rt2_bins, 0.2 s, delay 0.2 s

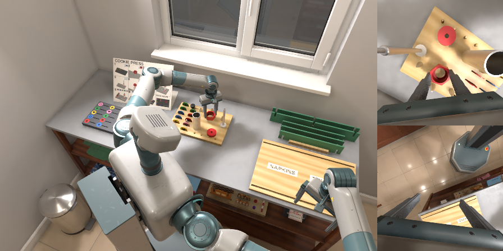R 470 -393 333, 0 0 -100, 0 100 0, 128. L 659 410 65, 0 0 -100, -95 31 0, 57. Base. Camera -101 -451 1330, 36 53 -77, 80 -60 -4

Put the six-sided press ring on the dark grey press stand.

0 128 128 128 128 128 128 0 101 152 131 128 128 132 161 128 128 128
